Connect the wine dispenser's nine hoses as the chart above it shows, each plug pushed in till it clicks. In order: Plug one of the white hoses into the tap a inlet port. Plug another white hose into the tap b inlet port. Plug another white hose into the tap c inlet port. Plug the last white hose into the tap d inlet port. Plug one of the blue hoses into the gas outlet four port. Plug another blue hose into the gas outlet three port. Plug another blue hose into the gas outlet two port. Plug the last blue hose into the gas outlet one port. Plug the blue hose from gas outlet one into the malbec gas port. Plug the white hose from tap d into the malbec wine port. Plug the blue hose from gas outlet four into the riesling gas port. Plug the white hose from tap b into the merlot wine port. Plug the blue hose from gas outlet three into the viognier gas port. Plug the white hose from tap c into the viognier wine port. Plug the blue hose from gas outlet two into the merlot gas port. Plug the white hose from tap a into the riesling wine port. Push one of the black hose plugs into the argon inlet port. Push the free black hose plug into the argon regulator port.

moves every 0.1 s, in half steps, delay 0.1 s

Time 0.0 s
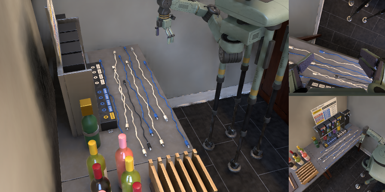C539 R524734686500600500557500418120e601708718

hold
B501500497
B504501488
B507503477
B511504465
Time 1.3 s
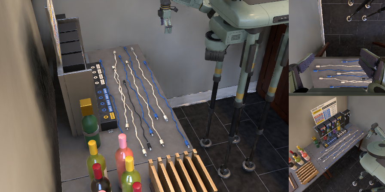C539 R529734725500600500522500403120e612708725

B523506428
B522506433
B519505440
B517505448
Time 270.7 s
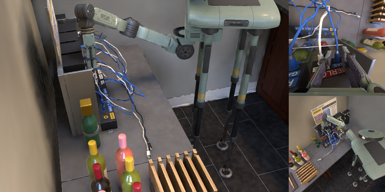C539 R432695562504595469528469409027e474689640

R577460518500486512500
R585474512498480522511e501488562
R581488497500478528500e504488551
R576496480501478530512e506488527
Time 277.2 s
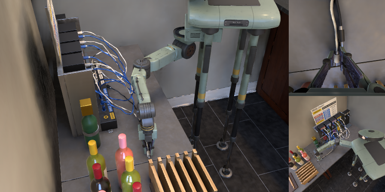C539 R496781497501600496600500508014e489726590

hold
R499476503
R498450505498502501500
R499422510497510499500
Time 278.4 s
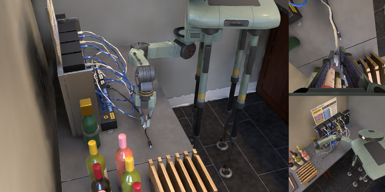C539 R493736508494599488598503479014e485700602

R489404550489522513500e492444551
R488408553490520510500e495450551
R487410554490520506500e497452552
R484412562489522501500e495454556
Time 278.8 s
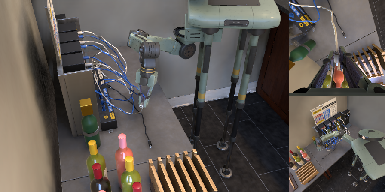C539 R491715518484597481593508463014e484689614

R482418570492522498500e492462562
R474428577493522495500e487470567
R471438583493520495500e486478572
R468448589492520493500e482486582
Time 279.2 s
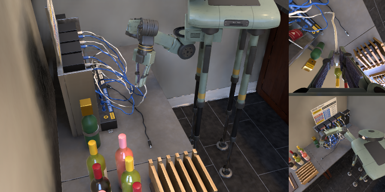C539 R487699534482596477586504448014e481682629

R466460593493520492500e481492584
R462472595493520492500e479500588
R459484597493522492500e479510592
R457496598493522492500e482518593
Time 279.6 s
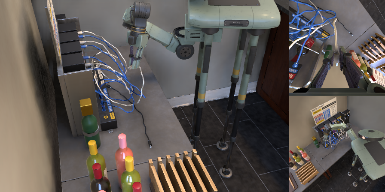C539 R480691551482595473578497438014e478681643

R455502599492520493500e484526597
R455506599492520493500
R454506597493520492500
R454508597493520492500
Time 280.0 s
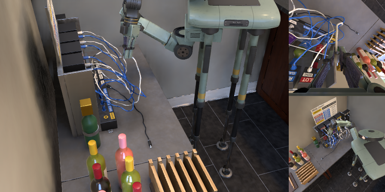C539 R471691573482594469567489427014e475687664

R456508596494520494500
R454508597493522492500e513528587
R449510593494522490500e529510592
R440514580498520480500e524510567
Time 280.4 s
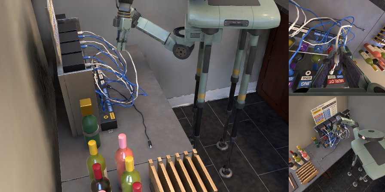C539 R460692596482593466552480417014e477694688

R430518563500520472500e507514528
R421526531503520469500
R416532502504518470500
R411528481503516477500
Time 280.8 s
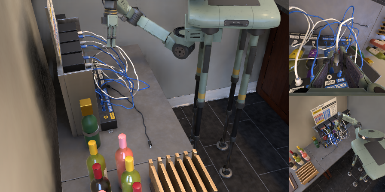C539 R445697607497595468535471411014e475697687

R410522475502512487500
R426512480502506495500
R446504482e493490460
R471500489
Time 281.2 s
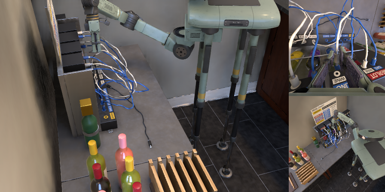C539 R428701603505595469525469408014e472697676

hold
hold
hold
hold
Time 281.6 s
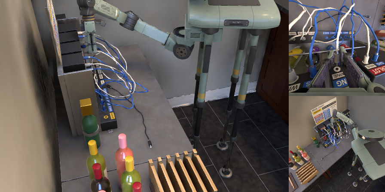C539 R425701602504595469526469408014e472696675

hold
R501498497
hold
hold
hold
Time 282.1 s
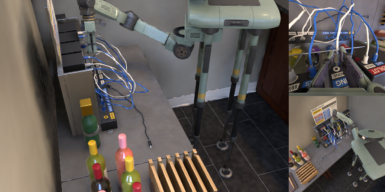C539 R426701602504595469526469408014e472696675

R490500499
R481502495
R477502492
R476500495
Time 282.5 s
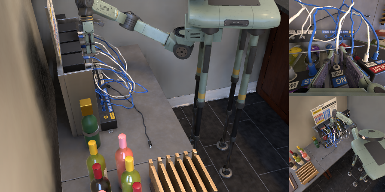C539 R423701601504595469526469408014e471696673

R476498495499500503500
R473502492
R465502490498502508500
R462502489498504513500
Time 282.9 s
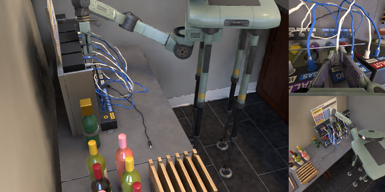C539 R419701600505595469526469409014e471695668

R463502491
R473502492496504509500
R487502498496504505500
R503502501497502499500
